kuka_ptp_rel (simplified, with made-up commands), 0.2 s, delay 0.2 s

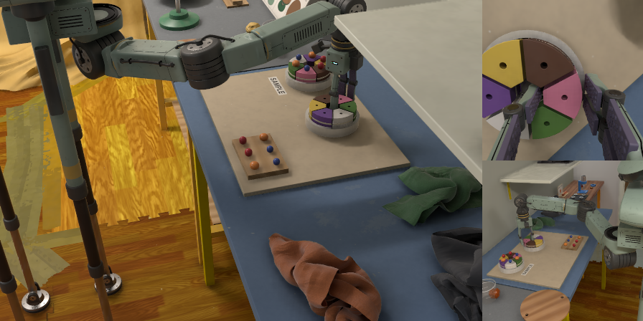R joints 57 101 -85 72 -81 98 -114, 797 -216 66, 0 0 -100, 77 64 0, 50. Torso joints 561. Base. Camera 229 -1541 911, 18 79 -59, 97 -24 -3

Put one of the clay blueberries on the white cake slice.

PTP_REL {A1 1.52, A2 1.50, A3 1.46, A4 0.47, A5 1.89, A6 1.73, A7 2.92}
GRIP(23.2)
